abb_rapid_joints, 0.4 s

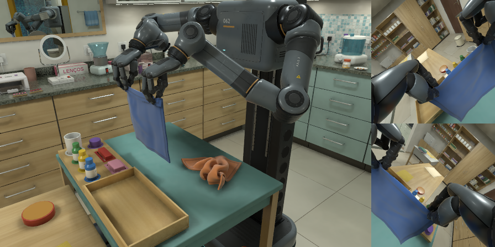R joints 47 78 -57 136 36 -64 71, 541 -156 279, 14 1 -99, 98 16 14, 0, tips 16 34 123, 24 48 124, 6 48 125, -14 43 56. L joints 33 27 -41 124 13 -92 49, 541 29 276, 14 -4 -99, -97 20 -14, 0, tips 15 -33 124, 24 -50 125, 6 -49 124, -14 -43 56. Torso joints 731. Base. Camera 969 755 544, -56 -73 -39, -79 61 -2
T_ROB_R: MoveAbsJ [47.1,78.3,-56.8,135.8,36.5,-63.7,70.6], vmax, fine, tool0;
T_ROB_R: g_MoveTo 0.0;
T_ROB_R: Set_thumb [16.4,34.4,123.2];
T_ROB_R: Set_index [23.6,48.4,124.3];
T_ROB_R: Set_middle [5.6,47.9,124.7];
T_ROB_R: Set_ring [-13.6,42.8,56.3];
T_ROB_L: MoveAbsJ [32.7,27.4,-41.0,124.0,12.9,-91.9,48.8], vmax, fine, tool0;
T_ROB_L: g_MoveTo 0.5;
T_ROB_L: Set_thumb [15.5,-32.7,123.6];
T_ROB_L: Set_index [23.8,-50.4,124.9];
T_ROB_L: Set_middle [5.6,-49.0,124.4];
T_ROB_L: Set_ring [-13.5,-42.6,56.4];
Set_torso [730.9];
Set_base [0.0,0.0,0.0];

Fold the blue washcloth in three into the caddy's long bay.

T_ROB_R: MoveAbsJ [53.9,61.2,-61.1,125.5,30.8,-69.3,70.4], vmax, fine, tool0;
T_ROB_R: Set_thumb [22.3,71.8,104.8];
T_ROB_R: Set_index [21.6,28.6,114.1];
T_ROB_R: Set_middle [5.6,30.5,113.2];
T_ROB_R: Set_ring [-13.4,42.4,56.3];
T_ROB_L: MoveAbsJ [28.2,34.2,-31.5,122.8,18.0,-83.5,41.8], vmax, fine, tool0;
T_ROB_L: g_MoveTo 0.0;
T_ROB_L: Set_thumb [21.6,-72.7,103.6];
T_ROB_L: Set_index [21.8,-28.5,114.0];
T_ROB_L: Set_middle [5.6,-31.4,113.2];
T_ROB_L: Set_ring [-13.3,-41.9,57.0];
